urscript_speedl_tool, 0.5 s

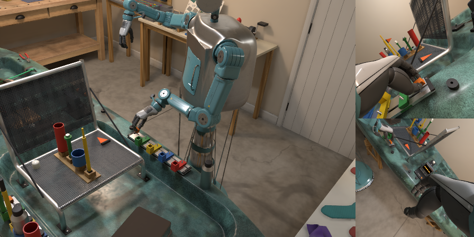R -247 758 1918, 17 95 26, -53 31 -79, 44, tips 15 17 125, 23 76 125, 7 76 126. L -145 1024 1426, -32 94 -9, 65 28 70, 10, tips 15 -34 124, 24 -59 125, 7 -59 125. Base. Camera 1066, 4 55 83, 100 -6 0

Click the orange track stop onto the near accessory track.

speedl(in_tool([0.000, 0.000, 0.000, 0.00, 0.00, 0.00]), a=5) # right
rq_move(139) # right
set_thumb([0.000, 0.000, 0.000]) # right
set_index([0.000, 0.000, 0.000]) # right
set_middle([0.000, 0.000, 0.000]) # right
speedl(in_tool([-0.001, 0.003, 0.008, 0.00, 0.02, -0.02]), a=5) # left
rq_move(255) # left
set_thumb([0.000, 0.000, 0.000]) # left
set_index([0.000, 0.000, 0.000]) # left
set_middle([0.000, 0.000, 0.000]) # left
set_base([0.000, 0.000, 0.000])
